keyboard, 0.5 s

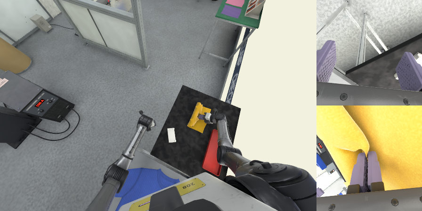R 385 934 250, -59 74 32, 65 67 -35, 3. L -80 838 149, 0 100 0, 95 0 31, 94. Base. Camera 954, 0 93 36, 100 0 0

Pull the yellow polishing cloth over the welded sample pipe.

R> z13
